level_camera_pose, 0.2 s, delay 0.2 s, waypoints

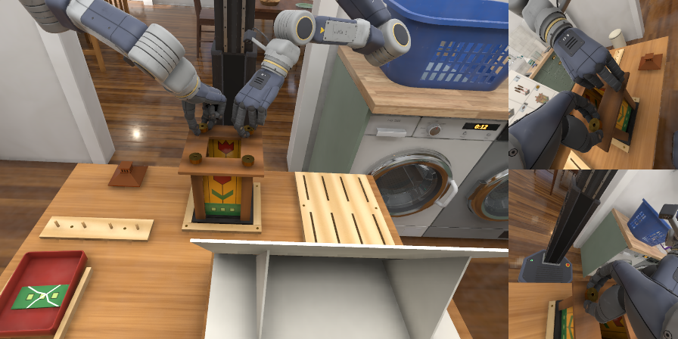R -101 391 580, -1 100 0, 52 0 85, 19, tips 15 29 124, 23 63 125, 6 64 124, -10 41 57, -22 41 52. L 10 389 581, 1 100 0, 66 0 75, 18, tips 16 -30 124, 23 -63 125, 6 -64 125, -9 -40 59, -21 -40 54. Base. Camera 577, 4 67 74, 100 -6 0
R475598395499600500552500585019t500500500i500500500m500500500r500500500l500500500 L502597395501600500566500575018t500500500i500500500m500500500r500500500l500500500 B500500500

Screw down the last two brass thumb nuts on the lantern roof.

R475598395500600499597500525005t502514496i499495499m499495499r499501499l501499501 L502597395501600500600499508004t501480494i499507498m500508497r500499498l500499498 B501501500
